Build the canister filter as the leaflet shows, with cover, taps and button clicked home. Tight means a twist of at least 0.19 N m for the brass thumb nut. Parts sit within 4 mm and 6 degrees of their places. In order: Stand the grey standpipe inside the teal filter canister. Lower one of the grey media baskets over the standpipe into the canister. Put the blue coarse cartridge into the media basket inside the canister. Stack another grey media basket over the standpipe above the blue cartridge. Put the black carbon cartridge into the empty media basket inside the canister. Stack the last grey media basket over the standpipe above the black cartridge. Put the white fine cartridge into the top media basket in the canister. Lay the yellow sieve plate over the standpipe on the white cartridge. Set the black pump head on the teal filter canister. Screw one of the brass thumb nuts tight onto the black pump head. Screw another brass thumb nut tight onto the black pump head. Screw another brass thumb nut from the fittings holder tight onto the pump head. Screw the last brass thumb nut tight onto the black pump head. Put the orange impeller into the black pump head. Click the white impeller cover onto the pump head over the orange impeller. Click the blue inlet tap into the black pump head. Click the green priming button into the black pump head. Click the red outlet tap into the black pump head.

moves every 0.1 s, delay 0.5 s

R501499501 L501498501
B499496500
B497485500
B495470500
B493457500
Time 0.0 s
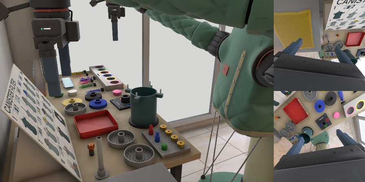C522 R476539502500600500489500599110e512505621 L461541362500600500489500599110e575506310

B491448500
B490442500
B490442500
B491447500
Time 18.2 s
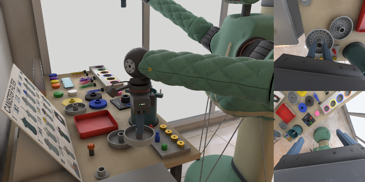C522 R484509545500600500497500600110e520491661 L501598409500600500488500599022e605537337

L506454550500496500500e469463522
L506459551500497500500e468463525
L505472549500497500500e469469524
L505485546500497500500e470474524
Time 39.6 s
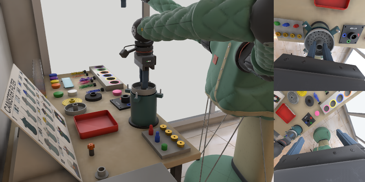C522 R484509545500600500497500600110e519491660 L506581466500600501472499596022e569507358

L501504500
L501502500
L501500501
hold
hold
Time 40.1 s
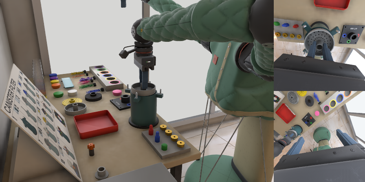C522 R484509545500600500497500600110e519491660 L506582466500600501472499596022e568507358

hold
L501509501
L501520500
L501531500e488512502
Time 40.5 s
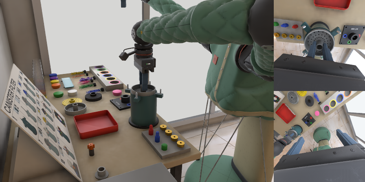C522 R484509545500600500497500600110e519491660 L506584466500600501472499596022e568508358

L501535500e487512503
L501530501e488512502
L501522501e490511501
L501511501e492507502
L501503501500500500511
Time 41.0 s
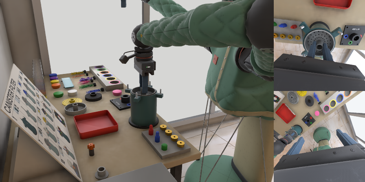C522 R484509545500600500497500600110e519491660 L506589466500600501472499596022e566510358

L501499501
hold
hold
hold
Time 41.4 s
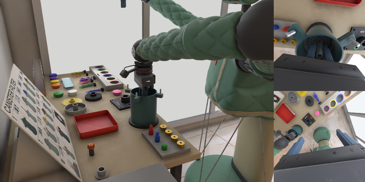C522 R484509545500600500497500600110e519491660 L506601466500600501472499596022e563514358

hold
L500485500
L501471500
L501459500e508486501
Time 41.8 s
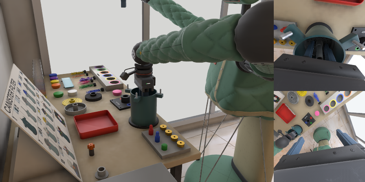C522 R484509545500600500497500600110e519491660 L506603466500600501472499596033e562515358

L500454501e507482504
L496450506e502480507
L490452512500500500515e493480513
L479465522e478480523
L469481532e463483532
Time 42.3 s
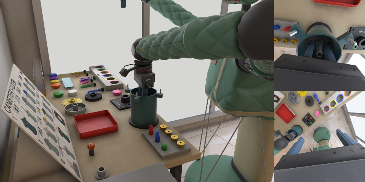C522 R484509545500600500497500600110e519491660 L506599466500600501472499596033e564513358

L461497540e451488540
L457509544e446494545
L455516546e445499548
L454518546e447504550
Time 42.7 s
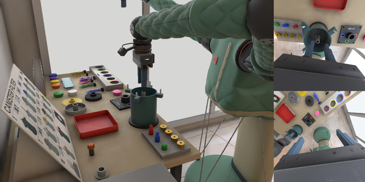C522 R484509545500600500497500600110e519491660 L504578468500600501472499596033e567504360

L456518545e450508550
L455519546e451512551
L455518545e455514551
L454520545e456518554
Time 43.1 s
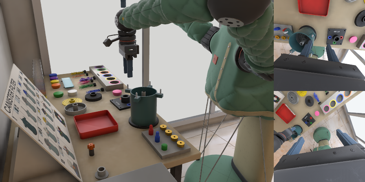C522 R484509545500600500497500600110e519491660 L488575484501600501472500596048e549498375

L456521543e460521553
L458525541
L466534533500500502500
L475541523e474531534
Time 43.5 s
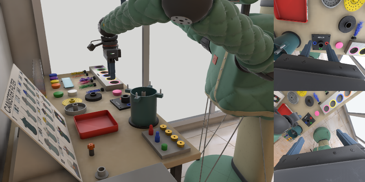C522 R484509546500600500497500600110e519491660 L468583503501600500471500596048e529499396

L487537511500500501500e482527521
L496529503e488522511
L501514499e494514503
L502504498e496509503
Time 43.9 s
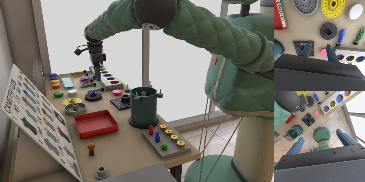C522 R484509546500600500497500600110e520491661 L449593522501600500472500596048e514505417

L501499499
hold
hold
hold
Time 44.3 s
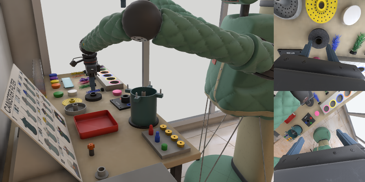C522 R484509546500600500497500600110e520490660 L442607529501600500472501596048e506514426

L501499498
L502499497
hold
L501498499
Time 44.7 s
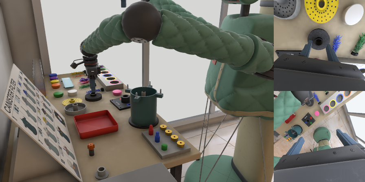C522 R484509546500600500497500600110e520491660 L442610529500600500472500596048e506515427

hold
hold
L501505499
L501511498
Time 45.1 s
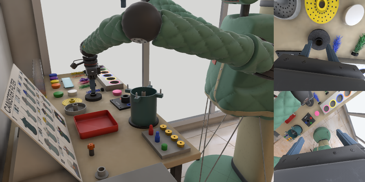C522 R484509546500600500497500600110e520491660 L442610528500600500472500596048e506515426

L501514498
L501512499
hold
L502501499
hold
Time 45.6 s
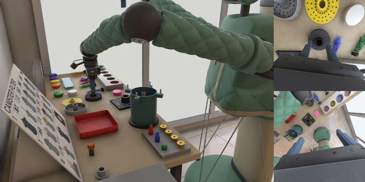C522 R484509546500600500497500600110e520491660 L442611528500600500472500596048e506515426

L501499499500500500478
hold
hold
hold
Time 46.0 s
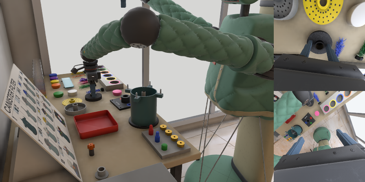C522 R484509546500600500497500600110e520491660 L442616528500600500472500596048e505519426

hold
L501499499500500500495
hold
hold
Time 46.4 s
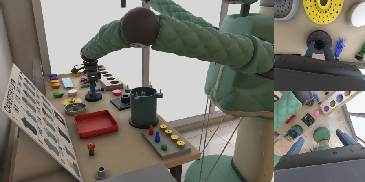C522 R484509546500600500497500600110e520491660 L442616528500600500472500596032e505519426

L501487499e500497503
L503473498e503490501
L507456494e508483494
L512447489e512480487
L520443481e518477478
L528448474e522478472
L534458467e525482466
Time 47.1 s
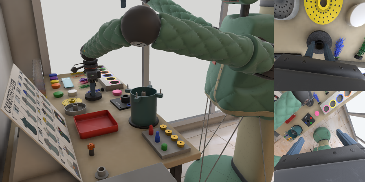C522 R484509546500600500497500600110e520491660 L442613528500600500472500596031e506517426

L539464462e528485461
L542472459e531490457
L544478458e533494456
L545483457e534498456
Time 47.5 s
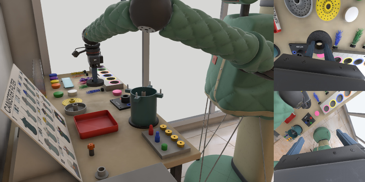C522 R484509546500600500497500600110e520490660 L448592522499600500472500596031e512506419

L546486456e537500456
L547487455e540503455
L547488455e541506456
L546488455e543509457
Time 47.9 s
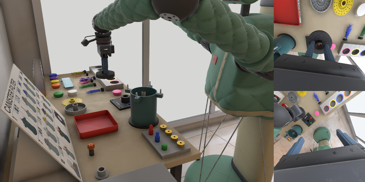C522 R484509546500600500497500600110e520491660 L462579508499600500472500596031e526497402

L546491456e545512459
L540500462e538516465
L533509468e530519471
L522522479e515519482
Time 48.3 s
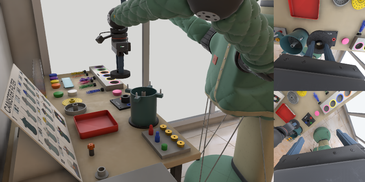C522 R484509546500600500497500600110e520491661 L483572488499600500472500596031e544496382

L513533488e503519489
L505536497e492516497
L502535500e489514500
L501530501
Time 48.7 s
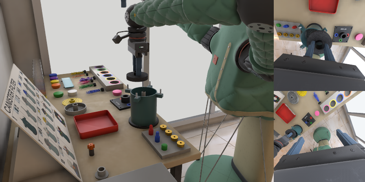C522 R484509545500600500497500600110e519491661 L501571470499600500472499596031e564500364

L502523501
L502512501
hold
hold
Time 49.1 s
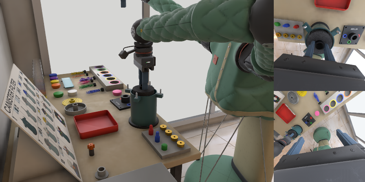C522 R484509545500600500497500600110e519491660 L506585466500600500472500596031e568507358

hold
hold
hold
L500498502
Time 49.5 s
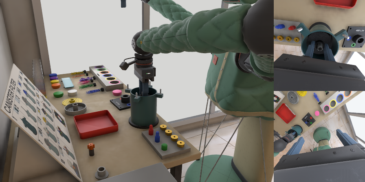C522 R484509545500600500497500600110e519491660 L506593466500600500472500596031e566511358

L500498503
hold
hold
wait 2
L501500500
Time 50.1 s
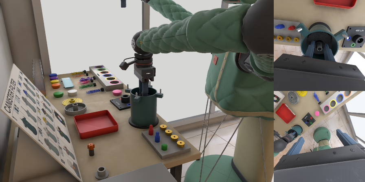C522 R484509545500600500497500600110e519491660 L506593466500600500472500596031e565511358

L501502500
L501503501
L501504501
L501504501
L501504500
L501504500
L501505501
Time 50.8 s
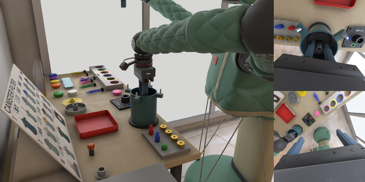C522 R484509545500600500497500600110e519491660 L506594466500600500472500596031e565511358

L501505501
L501504501
L501504501
L500504501e494500503
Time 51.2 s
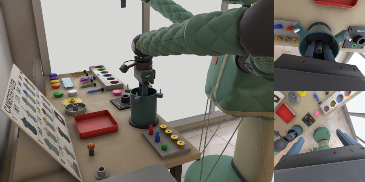C522 R484509545500600500497500600110e519491660 L506596466500600500472500596031e564512358

L500504500500500501500
L501504501
L502503501
L501501501500500500511
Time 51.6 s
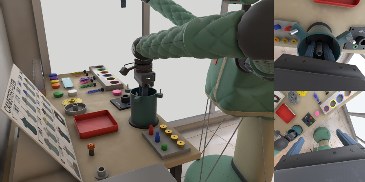C522 R484509545500600500497500600110e519491660 L506599466500600500472500596031e563514358

hold
hold
hold
hold
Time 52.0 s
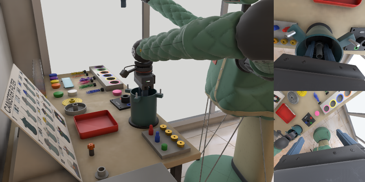C522 R484509545500600500497500600110e519491660 L506601466499600500472500596031e563514358

hold
L501487500
L501474500
L501463501e506487502
L500457502e506483504
L496453503e503482506
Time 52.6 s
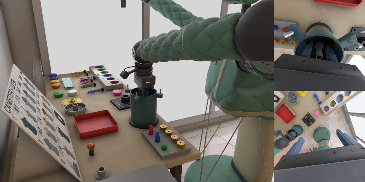C522 R484509545500600500497500600110e519491660 L506602466500600500472500596042e563514358

L489455505500500500497e497484509
L478467508e486486515
L466480512e475490520
L455497516e464495526
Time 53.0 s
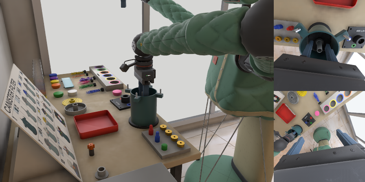C522 R484509545500600500497500600110e519491660 L506593466500600500472500596042e565511358

L448509518e456500531
L444516519e453504533
L445519519e454508533
L446521518e456511534
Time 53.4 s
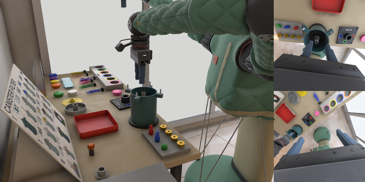C522 R484509545500600500497500600110e519491660 L500575468499600500472500596039e566503361

L446521518e457513535
L446521518e458515536
L445521518e458519537
L445523518e459522539
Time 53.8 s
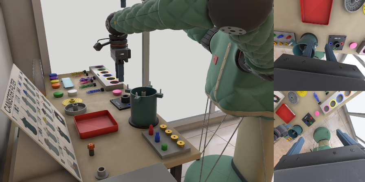C522 R484509545500600500497500600110e519491660 L479578475500600500472500596039e550502373

L448525517e462524538
L456529514e466525535
L465532511
L481529505500500501500
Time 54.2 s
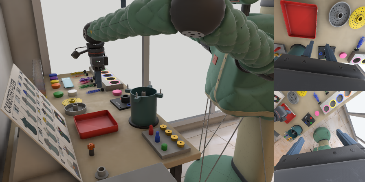C522 R484509545500600500497500600110e520491660 L455587483500600500472500596039e534505386

L494524501
L500512498
L502503499
hold
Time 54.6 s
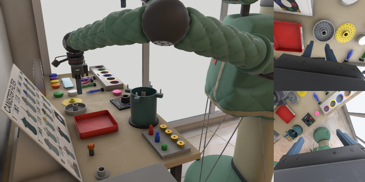C522 R484509546500600500497500600110e520491661 L433598490501600500472500596039e519513401

hold
hold
hold
L501499498
